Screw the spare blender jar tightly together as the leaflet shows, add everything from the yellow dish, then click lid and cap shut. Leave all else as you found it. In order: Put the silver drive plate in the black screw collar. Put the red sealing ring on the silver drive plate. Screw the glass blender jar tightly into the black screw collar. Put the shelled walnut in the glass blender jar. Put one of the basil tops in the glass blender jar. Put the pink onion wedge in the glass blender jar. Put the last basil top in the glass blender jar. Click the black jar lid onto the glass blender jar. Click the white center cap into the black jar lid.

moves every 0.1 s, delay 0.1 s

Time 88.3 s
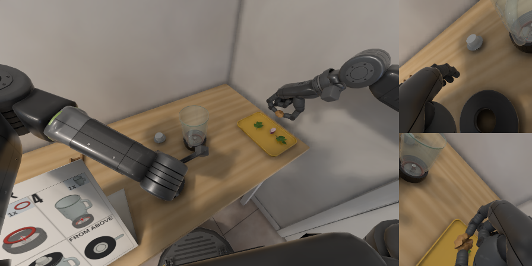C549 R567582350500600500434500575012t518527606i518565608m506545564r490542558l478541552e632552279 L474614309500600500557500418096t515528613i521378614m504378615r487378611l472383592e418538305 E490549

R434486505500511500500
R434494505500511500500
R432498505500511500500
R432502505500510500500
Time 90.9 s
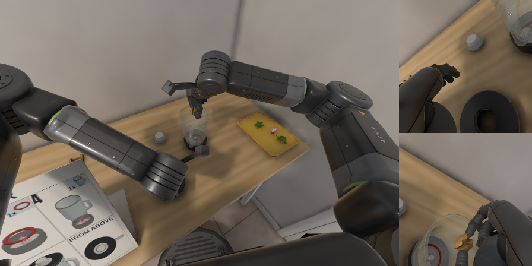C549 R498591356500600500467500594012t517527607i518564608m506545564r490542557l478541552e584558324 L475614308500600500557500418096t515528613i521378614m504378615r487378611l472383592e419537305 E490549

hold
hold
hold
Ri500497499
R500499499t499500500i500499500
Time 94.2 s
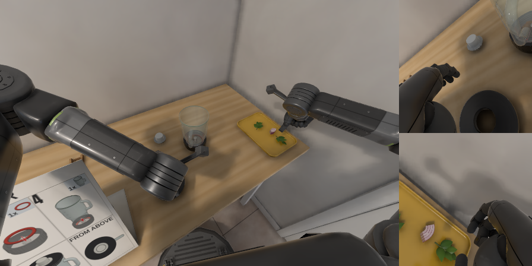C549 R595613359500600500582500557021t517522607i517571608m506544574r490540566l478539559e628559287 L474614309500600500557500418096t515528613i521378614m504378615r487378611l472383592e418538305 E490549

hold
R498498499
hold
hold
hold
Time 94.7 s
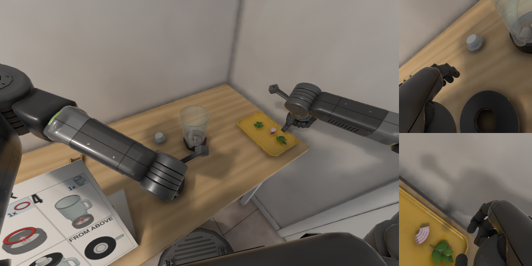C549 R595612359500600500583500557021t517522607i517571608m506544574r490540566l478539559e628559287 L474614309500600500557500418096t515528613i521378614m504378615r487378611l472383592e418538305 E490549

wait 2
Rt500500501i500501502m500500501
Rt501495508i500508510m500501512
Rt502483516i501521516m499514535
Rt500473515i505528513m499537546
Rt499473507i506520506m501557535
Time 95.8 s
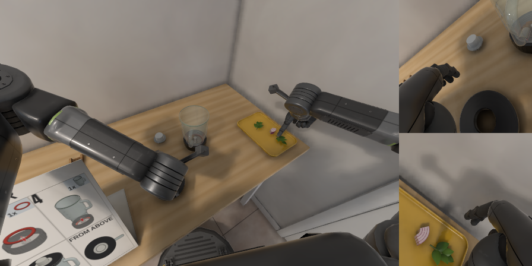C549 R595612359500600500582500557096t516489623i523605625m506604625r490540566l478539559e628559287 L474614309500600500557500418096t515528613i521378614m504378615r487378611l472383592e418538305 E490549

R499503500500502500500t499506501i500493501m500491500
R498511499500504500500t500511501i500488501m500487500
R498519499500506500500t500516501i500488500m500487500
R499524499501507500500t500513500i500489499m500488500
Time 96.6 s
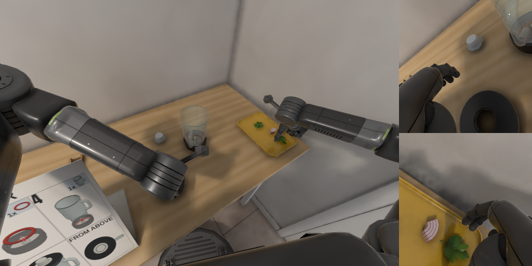C549 R595627359500600500588500548063t515509624i523587625m506586625r490540565l479539559e625564290 L474614309500600500557500418096t515528613i521378614m504378615r487378611l472383592e418538305 E490549

R499508498t500503500
Rt500507500i500496500m500495500r500500497l500500498
Rt500499500i500499500m500499500r500500499l500499500
Rt500498500
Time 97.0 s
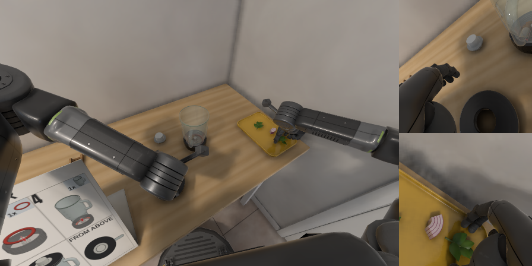C549 R595629359500600500588500548055t515513624i523583625m506582625r490540565l479539559e625565290 L474614309500600500557500418096t515528613i521378614m504378615r487378611l472383592e418538305 E490549

Rr500500501l500500501
Rt500505500i500495500m500495500r500500501
Rt500505500m500495500
Rt500505500i500495500m500495500
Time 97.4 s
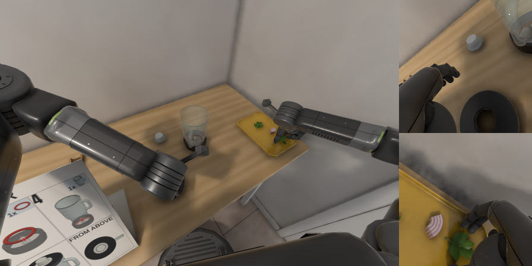C549 R595629359500600500588500548051t515514624i523580625m506580625r490540566l479539560e625565290 L474614309500600500557500418096t515528613i521378614m504378615r487378611l472383592e418538305 E490549

Rt500504500i500495500m500495500
Rt500504500i500495500m500495500
Rt500504500i500495500m500495500
Rt500504500i500495500m500495500
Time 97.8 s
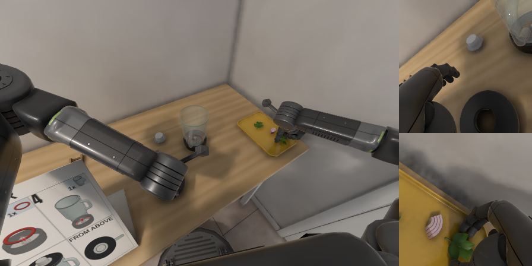C549 R595629359500600500588500548040t515519624i523574625m506574625r490540566l479539560e625565290 L474614309500600500557500418096t515528613i521378614m504378615r487378611l472383592e418538305 E490549

Rt500504500i500495500m500495500
Rt500504500i500495500m500495500
Rt500504500i500495500m500495500
Rt500504500i500495500m500495500
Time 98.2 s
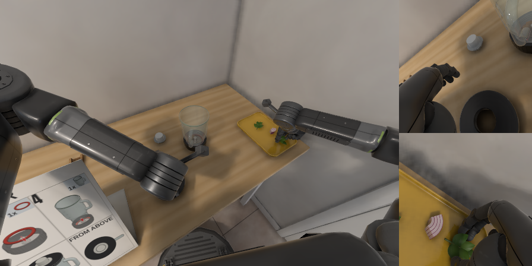C549 R595629359500600500588500548030t515523624i523568625m506567625r490540566l479539560e625565290 L474614309500600500557500418096t515528613i521378614m504378615r487378611l472383592e418538305 E490549

Rt500505500i500495500m500495500
Rt500505500i500495500m500495500
Rt500505500i500495500m500495500
Rt499500500i500495500m500495500
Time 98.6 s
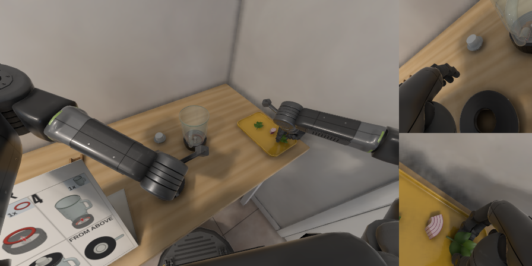C549 R595629359500600500588500548018t515528625i523562625m506561625r490540566l479539560e625565290 L474614309500600500557500418096t515528613i521378614m504378615r487378611l472383592e418538305 E490549

Ri500495500m500495500
Rt500499500i500494500m500495500
Ri500494500m500495500
Ri500494500m500495500
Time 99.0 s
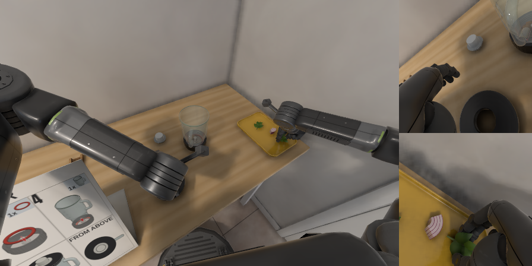C549 R595629359500600500588500548013t515527625i524555626m506554625r490540566l479539560e625565290 L474614309500600500557500418096t515528613i521378614m504378615r487378611l472383592e418538305 E490549

Rt500505499i500498499m500499499
Rt500511497i499497498m500499498r500500498l500500498
Rt500512497m500499498r500500497
Rt501510498i499496499m500497499r500500497l501500497
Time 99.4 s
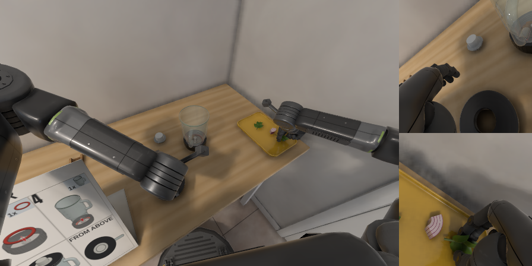C549 R595629359500600500588500548001t515536622i523551624m506552624r490540564l478539558e625565290 L474614309500600500557500418096t515528613i521378614m504378615r487378611l472383592e418538305 E490549

R499499500t501506499i499497499m500497499r500500497
Rt500503500r500500497l501501497
Rt500504499i500496499m500497499r500500497
Rr500500497l500500498
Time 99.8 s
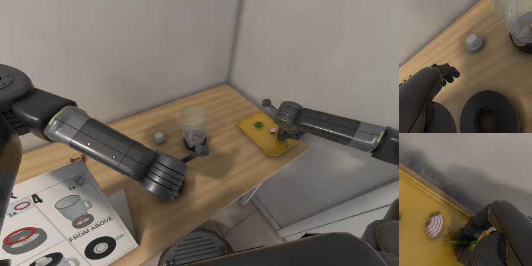C549 R595629359500600500588500548000t515537623i523551624m506550624r490540561l479540555e625565290 L474614309500600500557500418096t515528613i521378614m504378615r487378611l472383592e418538305 E490549

R499495499t501505499r500501497l500500498
R499487499t501506499l500500498
R500475499r500501498l500501498
R500463499500498500500i499496499m500496499
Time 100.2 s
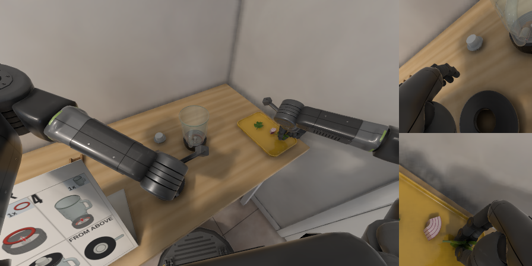C549 R595625359500600500588500548000t515538623i524550625m506550624r490541558l479540552e625563289 L474614309500600500557500418096t515528613i521378614m504378615r487378611l472383592e418538305 E490549

R499451499500493500500t501506498i498495499r499501499l500501499
R499441499500487500500t501507498l500501499
R496435499500483500500t501508498i498494498m499496499r500501499
R491433499500480500500e506480492
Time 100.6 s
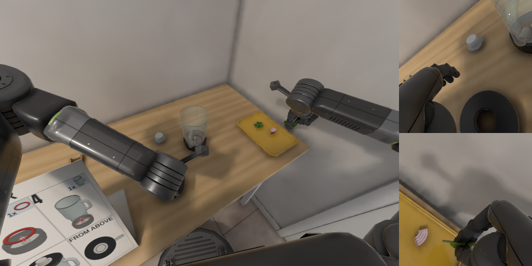C549 R594602359500600500579500561000t515537624i523549625m506549625r490542556l478542551e628557285 L474614309500600500557500418096t515528613i521378614m504378615r487378611l472383592e418538305 E490549

R479438498500479500500t501509497m499496498r500502499
R466445498500479500500
R451457498500479500500t501510496m500496498
R442471498500480500500t501510497i499495498
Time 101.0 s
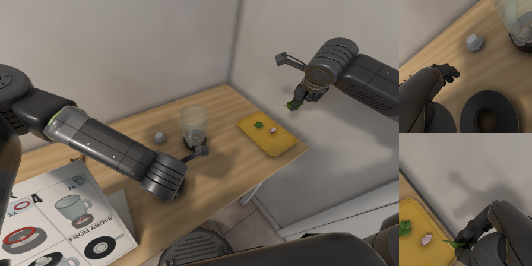C549 R582580359500600501558500582000t515537624i523549625m506549625r490543556l478542551e626552290 L474614309500600500557500418096t515528613i521378614m504378615r487378611l472383592e418538305 E490549

R436484498500479500500t501511497i499494498
R434493498500479500500t501509497i499496498
R433498497500479500500e471498533
R432499496500479500500e469496532
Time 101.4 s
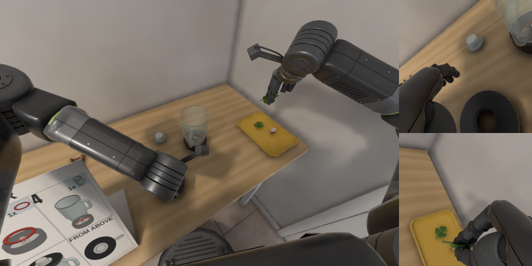C549 R555576358500600500531500595000t515536624i523548625m506549625r490543556l478542551e616551303 L475614309500600500557500418096t515528613i521378614m504378615r487378611l472383592e418538305 E490549

R432499496500479500500t502511496
R431500496500479500500i500499499
R433501497500479500500
R433501497500479501500
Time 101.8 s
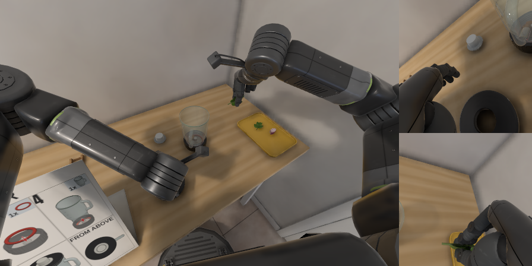C549 R528577357501600500501500600000t515536624i523547625m506548625r490543556l478542551e601552316 L475615309500600500557500418096t515528613i521378614m504378615r487378611l472383592e419538305 E490549

R436501496500479501500t502512496e460501522
R441502496500480501500t503514495i499498499m499495497e463500518
R451502497500483500500t503515495i499497499e471499513
R463501497501487501500
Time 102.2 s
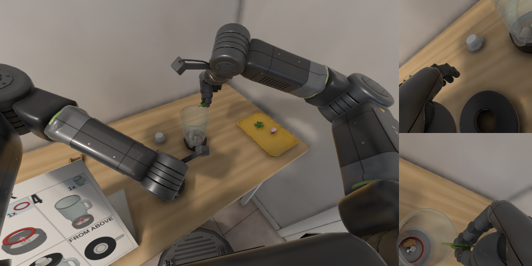C549 R504578356501600499474501597000t515536624i523548625m506548625r490543556l478542551e586551324 L475614308500600500557500418096t515528613i521378614m504378615r487378611l472383592e419537305 E490549

R477500498501492501500
R490501499t502513495
R498499499t502509497i499497499m500497498
hold
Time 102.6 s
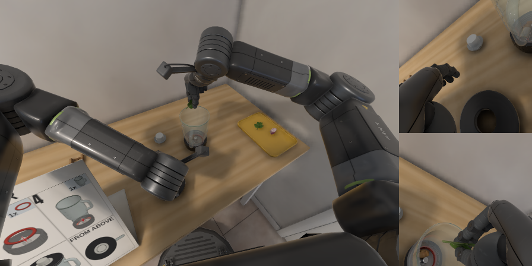C549 R498579356500600500467500594000t515537624i523549625m506548625r490543556l478542551e582552325 L475614308500600500557500418096t515528613i521378614m504378615r487378611l472383592e419538305 E490549

hold
Rm500496498
hold
R501499499
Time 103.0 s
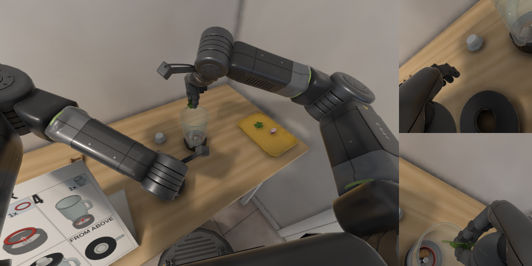C549 R498578356500600500467500594000t516537624i523549625m506549625r490543556l478542551e582552325 L475614308500600500557500418096t515528613i521378614m504378615r487378611l472383592e419538305 E490549

hold
hold
hold
R499508497
R499517496500499500500
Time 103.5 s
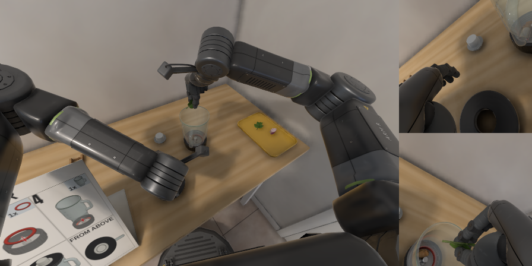C549 R498579356500600500467500594000t516537624i523549625m506549625r490543556l478542551e582553325 L475614308500600500557500418096t515528613i521378614m504378615r487378611l472383592e419538305 E490549

R499527496
R499530497
R499528498
R499520499
